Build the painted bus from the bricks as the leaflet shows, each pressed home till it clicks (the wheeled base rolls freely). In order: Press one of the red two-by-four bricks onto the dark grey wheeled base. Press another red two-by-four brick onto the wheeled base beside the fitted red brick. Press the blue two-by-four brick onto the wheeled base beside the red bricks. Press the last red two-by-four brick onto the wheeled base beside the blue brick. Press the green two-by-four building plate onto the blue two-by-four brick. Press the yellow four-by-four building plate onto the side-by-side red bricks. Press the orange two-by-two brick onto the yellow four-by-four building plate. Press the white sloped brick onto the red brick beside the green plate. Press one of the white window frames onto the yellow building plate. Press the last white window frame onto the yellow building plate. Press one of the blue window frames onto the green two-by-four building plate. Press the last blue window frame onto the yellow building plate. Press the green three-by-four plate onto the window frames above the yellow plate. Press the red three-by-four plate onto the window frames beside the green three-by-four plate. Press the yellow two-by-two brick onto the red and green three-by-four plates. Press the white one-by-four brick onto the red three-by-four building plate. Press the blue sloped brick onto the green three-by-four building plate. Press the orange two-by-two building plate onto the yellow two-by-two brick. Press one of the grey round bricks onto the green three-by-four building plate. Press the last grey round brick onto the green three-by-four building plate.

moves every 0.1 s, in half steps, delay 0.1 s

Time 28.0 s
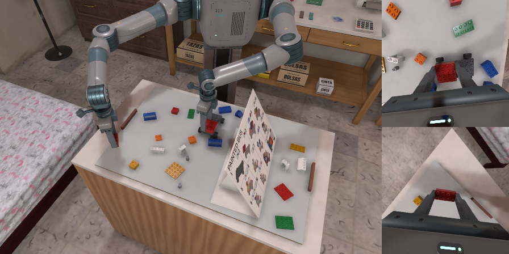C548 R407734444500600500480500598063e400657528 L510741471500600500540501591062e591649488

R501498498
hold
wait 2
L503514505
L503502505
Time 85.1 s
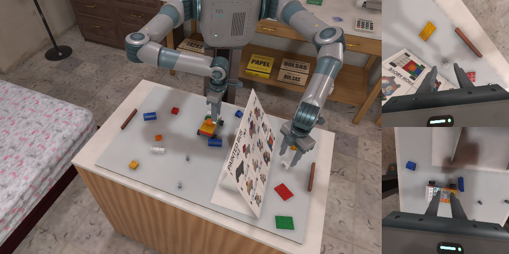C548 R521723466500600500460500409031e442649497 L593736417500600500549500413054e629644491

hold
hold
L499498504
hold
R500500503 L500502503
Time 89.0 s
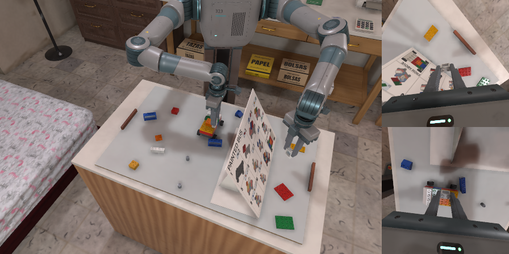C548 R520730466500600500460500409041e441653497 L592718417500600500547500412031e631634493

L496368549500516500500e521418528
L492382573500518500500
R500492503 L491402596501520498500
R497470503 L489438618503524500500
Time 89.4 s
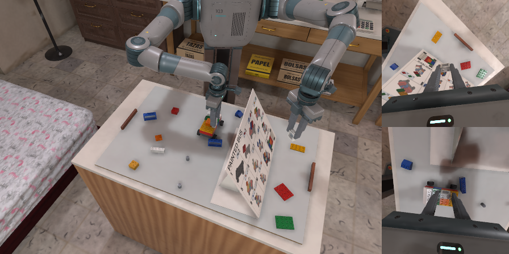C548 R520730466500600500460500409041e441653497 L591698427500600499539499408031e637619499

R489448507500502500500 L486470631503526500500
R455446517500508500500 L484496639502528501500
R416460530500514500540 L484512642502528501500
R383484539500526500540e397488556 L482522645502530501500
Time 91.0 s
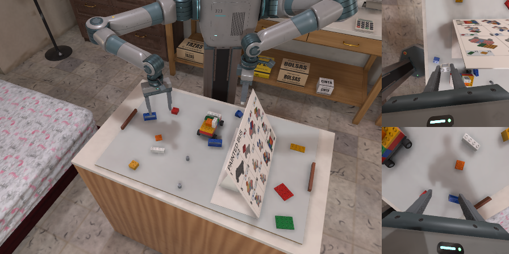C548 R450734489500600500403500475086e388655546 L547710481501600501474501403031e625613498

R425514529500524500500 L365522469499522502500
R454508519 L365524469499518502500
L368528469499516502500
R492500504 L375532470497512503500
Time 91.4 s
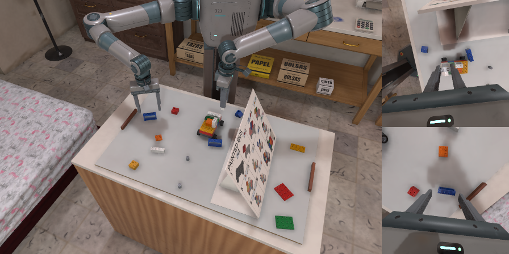C548 R440736493501600500401501485086e384656555 L525714476501600501464501407031e603619494

L387538474497510503500
L417544481
L449544489
L478534495
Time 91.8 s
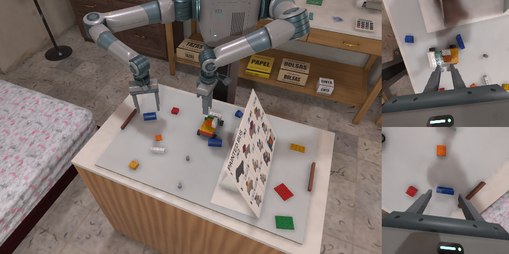C548 R440736493500600500401500485086e384656556 L509721472500600500460500408031e588627492

hold
hold
hold
hold
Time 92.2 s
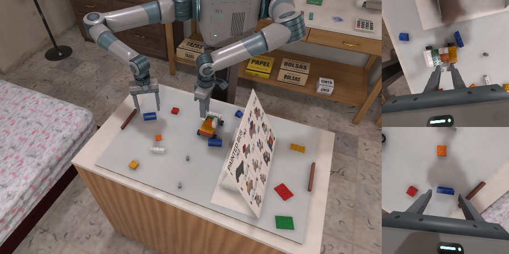C548 R440736493500600500401500485086e384656555 L508723472500600500460500409031e587629492

R503508500 L503502500
R504520495 L504506498
R504540495 L506516499
R503554497 L506526499
R502548501 L506528499
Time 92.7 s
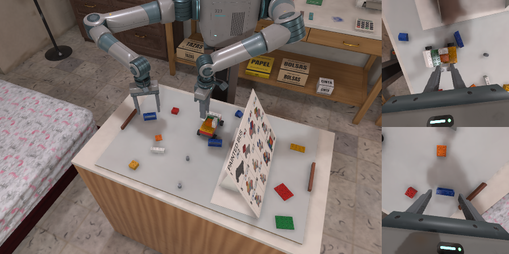C548 R440740492500600500401500485086e384658554 L508725472500600500460500409031e587630492

R502532501 L504522501
L504516501
R503504503500500500460 L504512501
R503500503500500500460 L504508501
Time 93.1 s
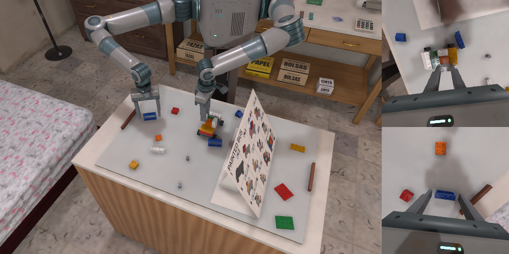C548 R440746492500600500401500485086e385659553 L509729471500600500460500409031e587632491

R503498503500500500460 L504506501
R502498501500500500490
R502498501499500502490 L503506503
R502498501499500502490 L503510503
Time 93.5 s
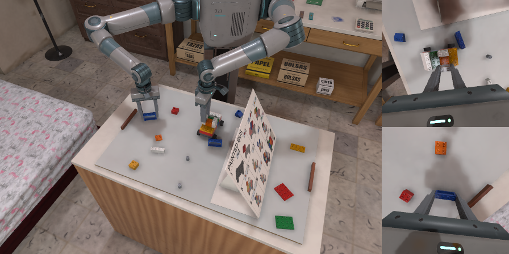C548 R440746492500600500401500485063e385659553 L509730471499600500460500408031e587633491

R502496501 L502514501
R502484501 L502512501
R502464501
R503428503 L502510504
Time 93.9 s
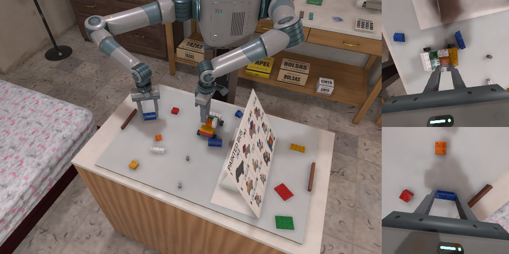C548 R440745492500600499401500485063e385659554 L509730471500600500460500408031e587633491

R503404503
R503416503
hold
hold
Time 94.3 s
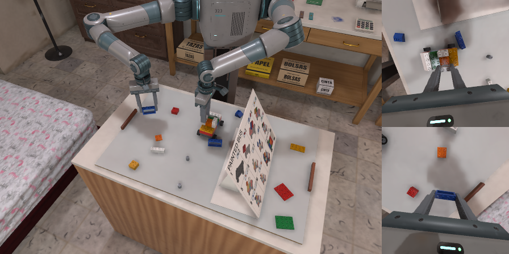C548 R440732492500600499401500485063e384655555 L509730471500600500460500408031e587633491

R500492500
hold
hold
hold
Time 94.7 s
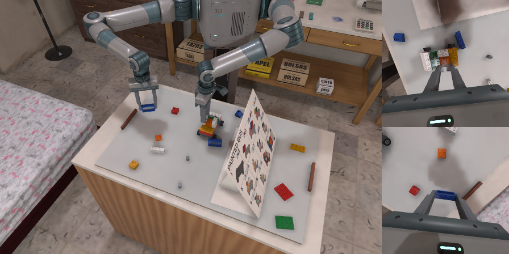C548 R440731492500600499401500485063e384655555 L509730471500600500460500408031e587633491

hold
hold
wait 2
L502504504
L502500504
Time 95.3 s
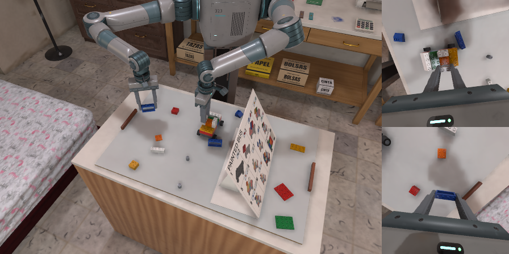C548 R440731492500600499401500485063e384655555 L509730471500600500460500408031e587633491

hold
L503498503500500500510
hold
hold
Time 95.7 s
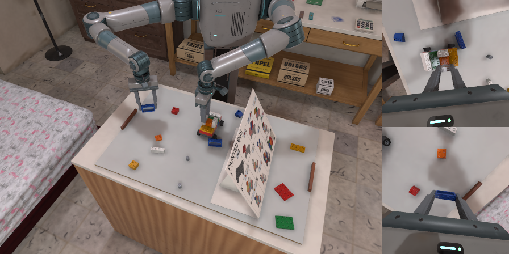C548 R440731492500600499401500485063e384655555 L509730471500600500460500408041e587633491

hold
R506496502 L503494503
R528494507500502500500e508492481 L503470503e498502499
R555490512500504500500 L509444508e508466506
R588486518500510500500 L537426528e535438511
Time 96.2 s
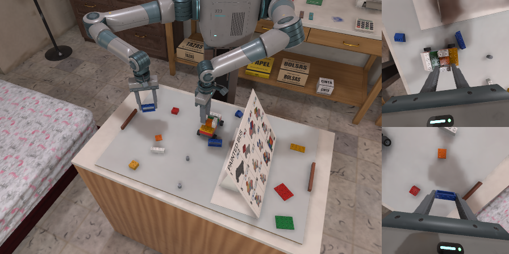C548 R442731492500600499401500486063e385654553 L509728471500600500460500408041e588631491

R613482523500516500500 L567424550500498500500e567424513
R629480526501522498500 L595434570500496500500
R636478524501526498500 L609446579500494500500
R638478515501530498500 L615458584500492500500
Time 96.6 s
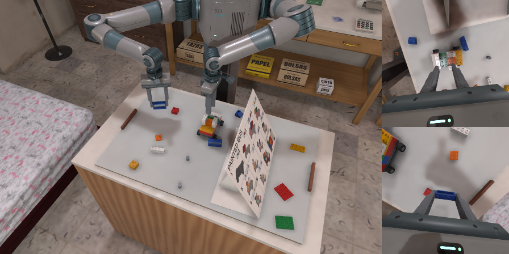C548 R459728495500600499400500495063e391652541 L519717479500600499461499408041e601619494

R637478504500534500500 L615464587501490498500
R634480491500536500500 L618468589503490500500
R634480478500536500500e600488388 L618470589503490500500
R632480466500534500500e609484393 L615470587503490500500
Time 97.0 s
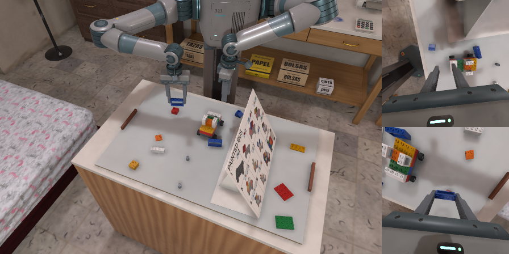C548 R481725495500600500401500514063e405651523 L538711492500600499466499406041e619610498

R629478453500532500500e610484401 L607472580501492498500
R625480445500530500500e613488409 L592478568501494498500
R622482440498528499500e613490419 L571482553501494498500
R615492439498522499500e610494429 L545490534
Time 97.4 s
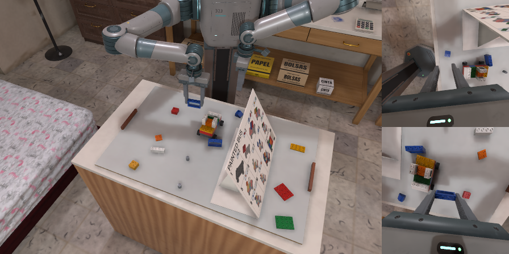C548 R502722487499600500405499531063e423648507 L554707504499600499470499405041e633605505

R605502444498518499500 L523494519
R575518458
R546530476
R522528489
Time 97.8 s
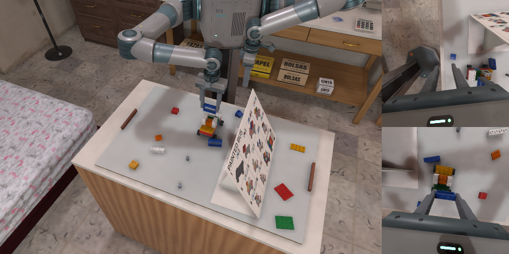C548 R517723478499600501408499540063e436649499 L558706506500600500471500404041e636604506

hold
R502506501
hold
hold
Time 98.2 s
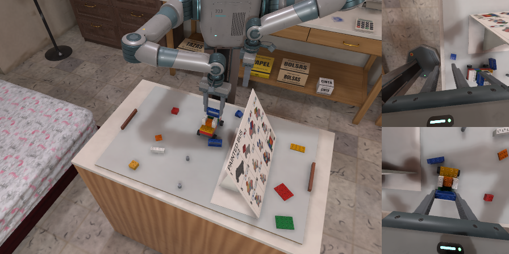C548 R519726477500600500408500540063e437651499 L558706507500600500471500404041e636604506

hold
hold
hold
R499498504
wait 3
R500508500
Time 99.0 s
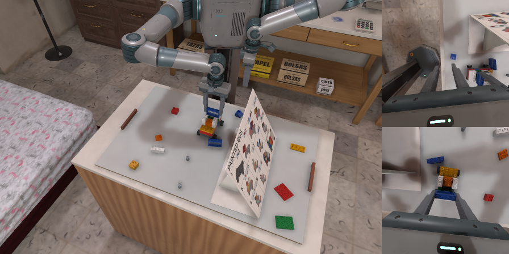C548 R519726477500600500408500540063e437651499 L558706507500600500471500404041e636604506

R498516499
R499520502
R499518504
R501516506
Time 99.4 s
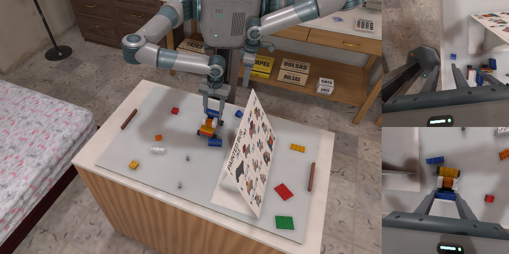C548 R518729477500600500408500540063e437653499 L558706506500600500471500404041e636604506

R501512506
R499508504
R496506505
R497504503
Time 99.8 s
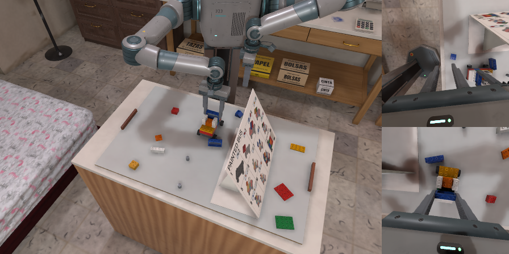C548 R518731478500600500409500540063e437654499 L558706507500600500471500404041e636604506

R499506502
R499514502
R500522503
R500522503500500500500
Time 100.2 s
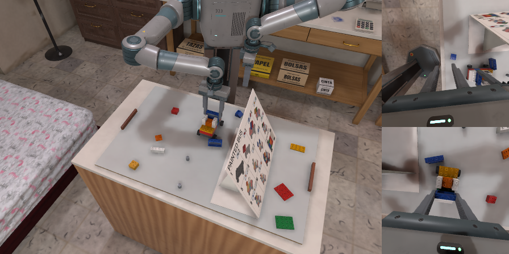C548 R518732478500600500409500541063e437654499 L558706507500600500471500404041e636604506

hold
hold
hold
hold
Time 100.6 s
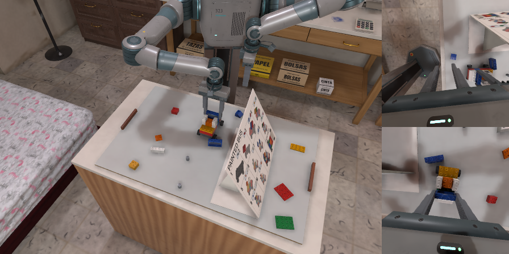C548 R518732478500600500409500541063e437655499 L558706507500600500471500404041e636605506

hold
hold
R500508503
R500500503
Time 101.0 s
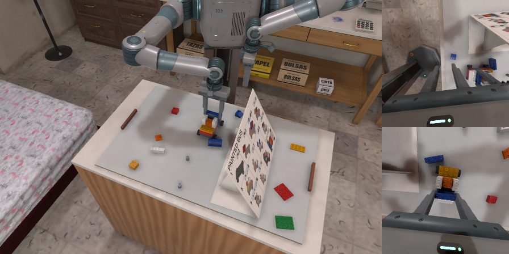C548 R518732478500600500409500541063e437655499 L558706507500600500471500404041e636605506

R500498503
R500498503500500500510 L500498503
R500498503
hold
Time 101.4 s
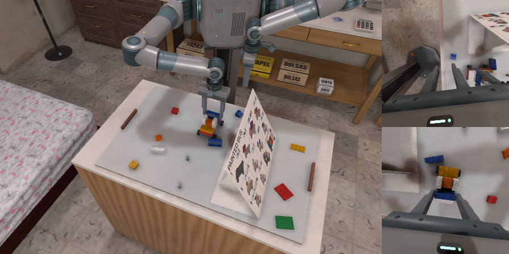C548 R518732478500600500409500541073e437655499 L558706506500600500471500404041e636605506

hold
R500492503
R500470503
R501446496
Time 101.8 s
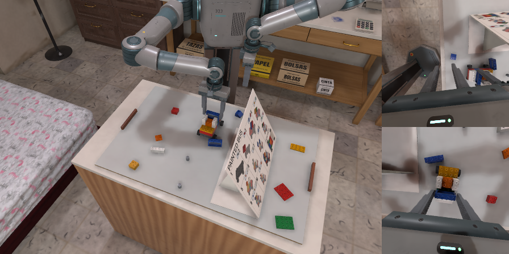C548 R518731478500600500409500541073e437654499 L558706507500600500471500404041e636604506

R502436463496494502500
R504444429492488504500
R507470394485480506500e535478485
R507502374479472506513e544494481
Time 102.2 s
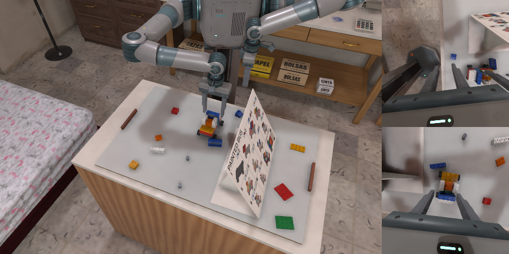C548 R519722468499600496407500536073e439649498 L558706507500600500471500404041e636604506

R506538379475466508500
R505562396474466507500
R503570427476470507500
R501564457482476503500
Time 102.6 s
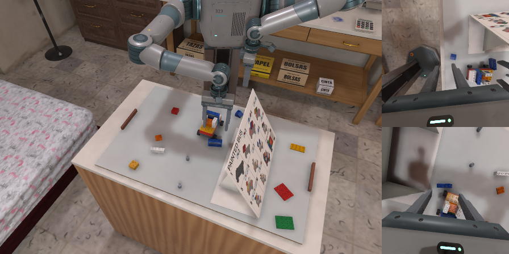C548 R520730451497599484402500519086e445652496 L558706507500600500471500404041e636604506

R501544480486484501500
hold
hold
hold
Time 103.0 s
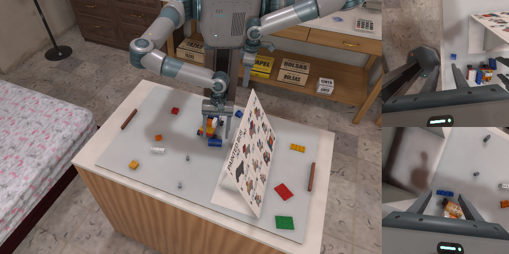C548 R520735448498598478401500512086e444655496 L558706507500600500471500404041e636604506

hold
hold
R502524501
R500548500
R500556503
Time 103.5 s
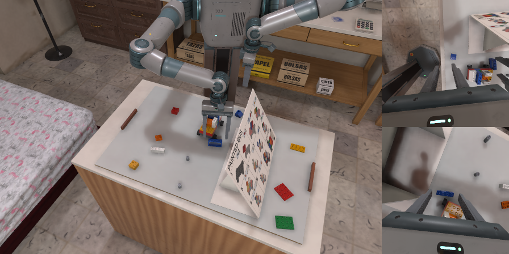C548 R520737448497597478401500512086e445657496 L558706507500600500471500404041e636604506

R500548503
R502530501500500500500
R500518503
hold
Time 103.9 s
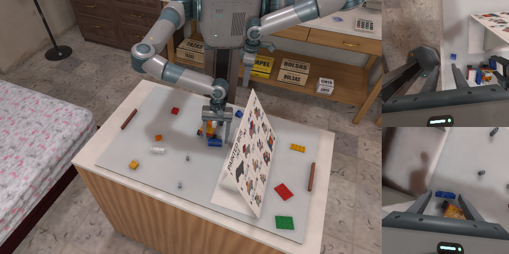C548 R520745448497598478401500512086e445661495 L558706507500600500471500404041e636604506

R499502502
hold
R499500502500500500460
R500498503500500500460
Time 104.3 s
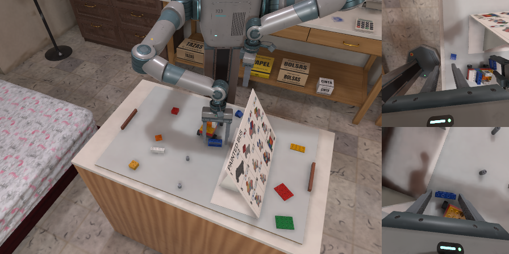C548 R520745448497598478401500512086e445662496 L558706507500600500471500404041e636604506

R500498503500500500460
R500498503500500500490
R502482501500500500490
R502452501500500500490
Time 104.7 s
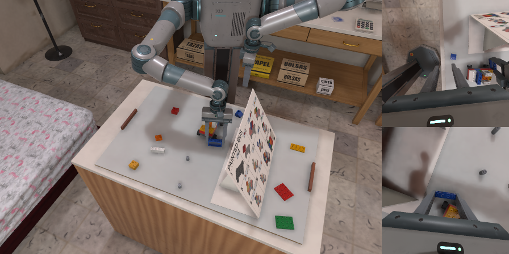C548 R520746448497598478401500512063e445661496 L558706507500600500471500404041e636604506

R500416500e498450499
R500384497e497434500
R499372486e503428500
R497378469e513436497
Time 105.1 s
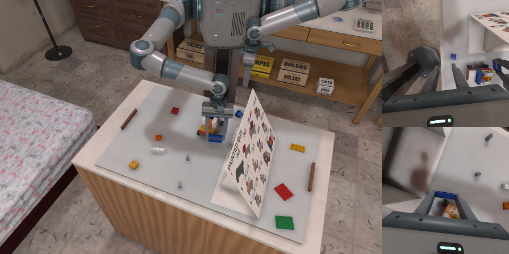C548 R520732447498598478401500512063e444652496 L558706507500600500471500404041e635604506

R497428456e517466496
R497508456e519512492
R497580466e518552491
R497618479e516570493
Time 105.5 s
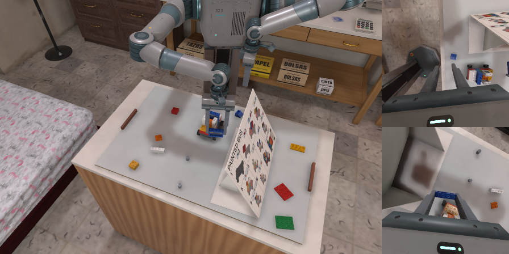C548 R519724441497598479401500512063e447650495 L558706507500600500471500404041e635604506

R498620490
R500600497
R500570500
R500538503
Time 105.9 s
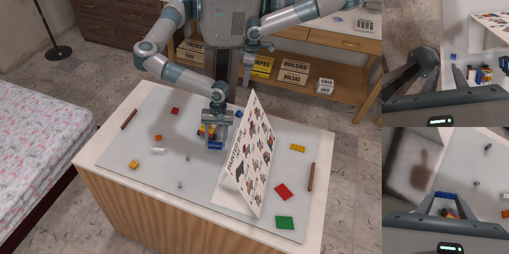C548 R519742438497598479401500512063e448660494 L558706507500600500471500404041e635604506

R500516503
hold
R499500502500500500523
hold
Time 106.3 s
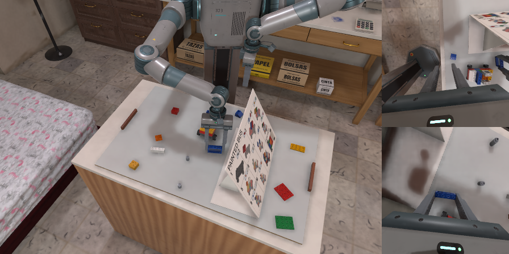C548 R519746439497598478401500512063e448662494 L558706507500600500471500404041e635604506

hold
hold
R500488503
R500474503
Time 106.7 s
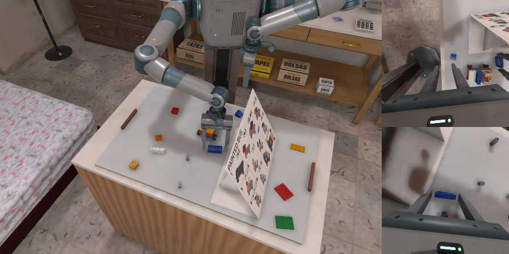C548 R519745438497598479401500512086e448662494 L558706507500600500471500404041e635604506

R500456503
R500442503
R500446503
R500464503
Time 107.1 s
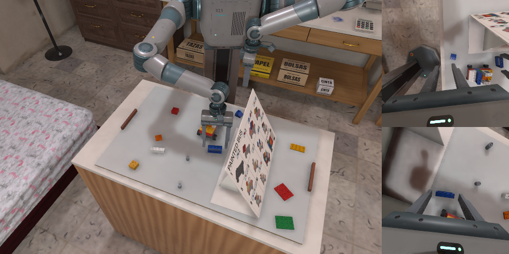C548 R519738438498598478401500512086e448658495 L558706507500600500471500404041e635604506

hold
R502492501
hold
hold
hold
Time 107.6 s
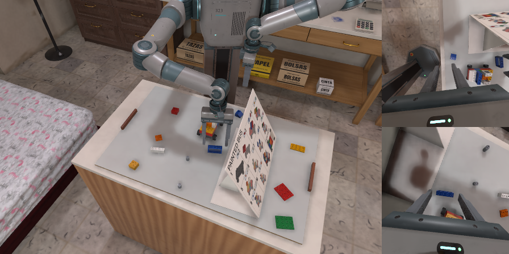C548 R519736438497598479401500512086e448656494 L558706507500600500471500404041e635604506

R499498502500516500460
R497498503503532500460
R497498503506544499461
R497498503507548498500
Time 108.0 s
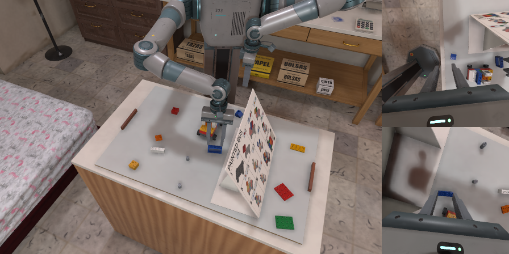C548 R519736439495598480403500525039e449657494 L558706507500600500471500404041e635604506

R499498502507550498500
R497498503505552497500
R499498504505552497500e525502492
R499500504505552497500
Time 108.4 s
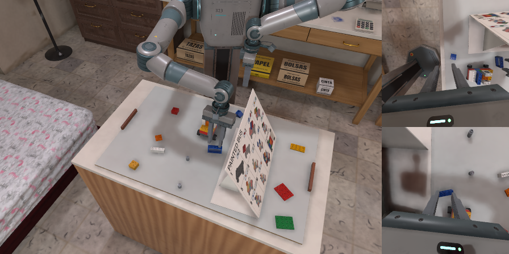C548 R518736439492599486414500551039e452657493 L558706507500600500471500404041e635604506

R499498502505550497500
R500498503505550497500
R500498503504550495500
R500498503505550494500
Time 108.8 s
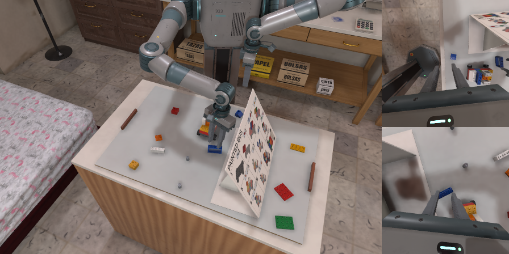C548 R518736439491599492432500573039e455658492 L558706507500600500471500404041e636604506

R500498503504550493500
R500498503504550493500
R500498503502552494500
R500498503502552494500
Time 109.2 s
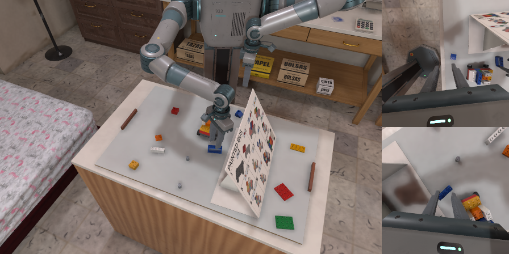C548 R519736439493600496455500589039e455659492 L558706507500600500471500404041e636604506

R500498503502550494500
R502498501502550494500
R502498501502550494500
R502498501501550493500
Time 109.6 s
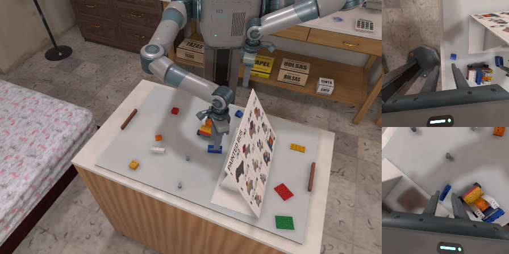C548 R519736439496600499482500598039e455660492 L558706507500600500471500404041e636604506

R502498501501550493500
R500498500501548493500
R502498501499536494500
hold
